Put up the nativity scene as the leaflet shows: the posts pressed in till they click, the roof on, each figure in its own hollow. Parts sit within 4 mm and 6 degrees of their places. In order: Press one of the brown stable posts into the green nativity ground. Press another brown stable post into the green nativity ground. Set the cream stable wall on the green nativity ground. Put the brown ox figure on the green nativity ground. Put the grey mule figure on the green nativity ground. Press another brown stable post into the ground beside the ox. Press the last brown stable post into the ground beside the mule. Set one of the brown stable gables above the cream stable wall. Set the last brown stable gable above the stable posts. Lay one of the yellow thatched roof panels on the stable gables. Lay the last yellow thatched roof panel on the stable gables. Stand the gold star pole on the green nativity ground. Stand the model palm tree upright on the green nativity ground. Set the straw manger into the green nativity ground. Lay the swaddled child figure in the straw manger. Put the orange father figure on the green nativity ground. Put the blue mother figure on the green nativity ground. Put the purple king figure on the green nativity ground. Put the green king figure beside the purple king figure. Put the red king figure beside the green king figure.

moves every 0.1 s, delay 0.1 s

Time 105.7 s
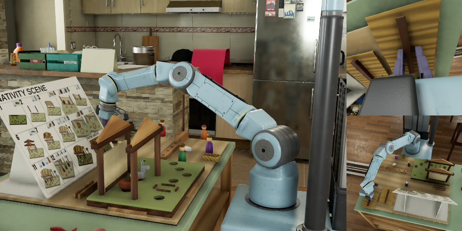C512 R430607652481598507533500594015e511546612

hold
R500500500
R500496500
R501489500
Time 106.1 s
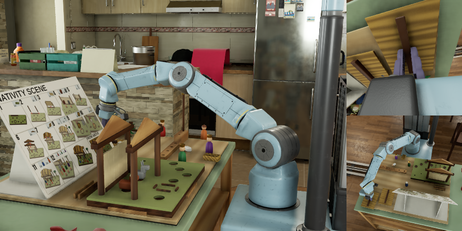C512 R430607652481598507533500594013e511546612

R502474496
R504461491499500501500
R508455481498500501500
R512457473497500501500
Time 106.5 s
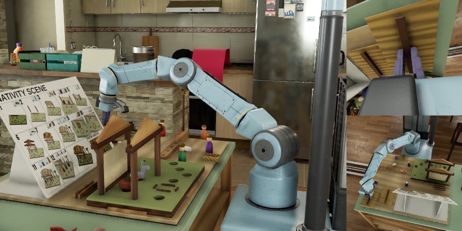C512 R430597650480598507533500594013e513541610

R514459466497500501500
R515460464496499501500
R516461463496499500500
R516462463496500500500
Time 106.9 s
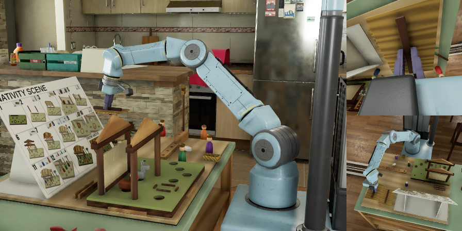C512 R436578636478598502533505594013e522525603

R515463461496500501500e523472483
R516465460496499501500
R518472457496499501500
R518481452495499501500
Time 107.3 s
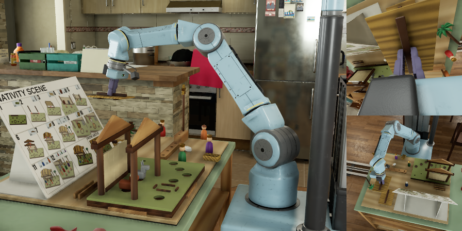C512 R443562620477597497532511594013e532512594

R518490451495500501500
R519496449495500502500
R520499447495499502500
R519500447495499501500
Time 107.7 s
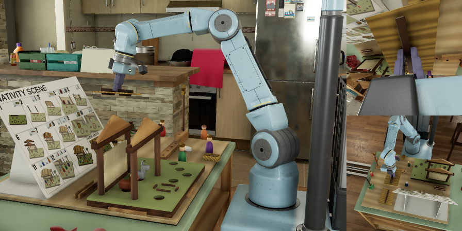C512 R452557598475596490532518593013e543501583

R518500448495499501500
R518499447495500502500
R517499448495500502500
R517499446495499501500
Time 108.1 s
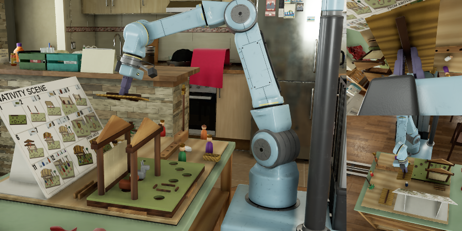C512 R461557571472594482531527591013e556493567

R517499447495499501500
R517499446495499502500
R516499448495499502500
R515500447495499501500
